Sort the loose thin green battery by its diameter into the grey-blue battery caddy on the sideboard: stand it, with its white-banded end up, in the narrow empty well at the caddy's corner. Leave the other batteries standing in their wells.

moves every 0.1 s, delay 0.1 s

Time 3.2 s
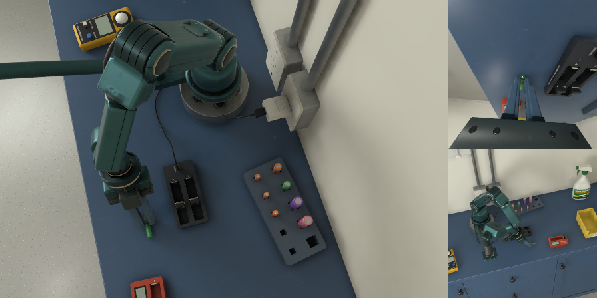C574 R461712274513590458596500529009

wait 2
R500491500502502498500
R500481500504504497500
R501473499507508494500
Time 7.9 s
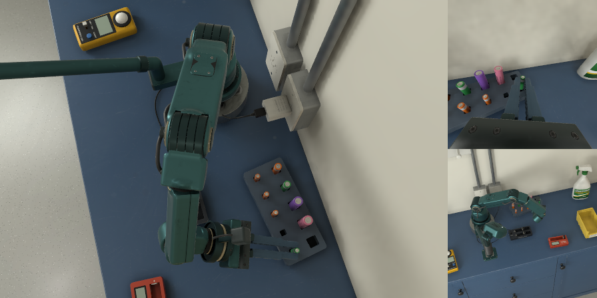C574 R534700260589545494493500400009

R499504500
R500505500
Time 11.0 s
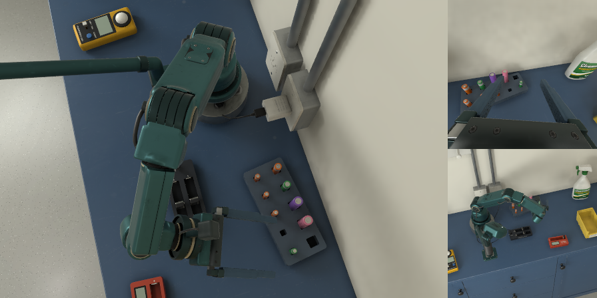C574 R522685261589545494493500400080

hold
hold
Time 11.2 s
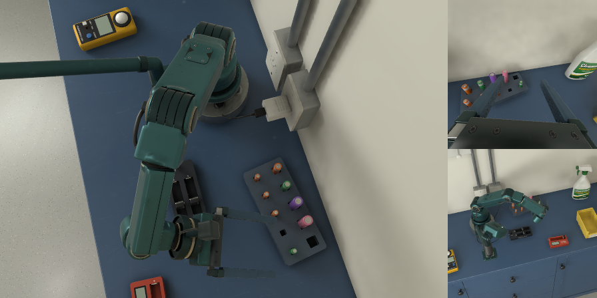C574 R522685261589545494493500400080

hold
hold
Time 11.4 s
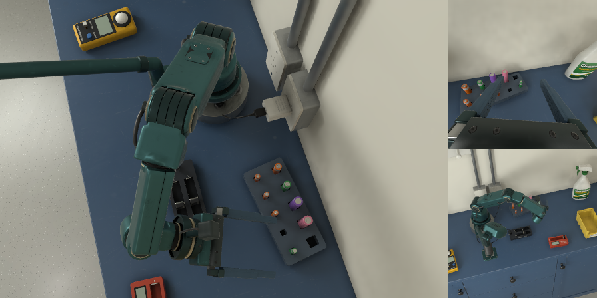C574 R522685261589545494493500400080

done
